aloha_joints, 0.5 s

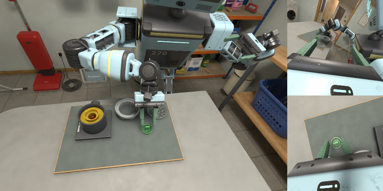R joints 121 39 -87 112 -116 83 70, 569 -147 82, 49 3 -87, 6 -100 0, 38. L joints 24 55 44 141 -44 62 -12, 311 242 279, 27 -96 -7, -93 -28 26, 110. Torso joints 366. Base. Camera 893 -223 590, -67 9 -73, 5 100 8
[0.421, 0.957, 0.771, 2.467, -0.765, 1.090, -0.212, 1.00, 2.110, 0.679, -1.511, 1.954, -2.018, 1.455, 1.228, 0.35, 0.366, 0.000, 0.000, 0.000]

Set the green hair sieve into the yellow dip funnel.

[0.421, 0.957, 0.771, 2.467, -0.765, 1.090, -0.212, 1.00, 2.037, 0.686, -1.542, 1.957, -2.097, 1.393, 1.220, 0.35, 0.366, 0.000, 0.000, 0.000]
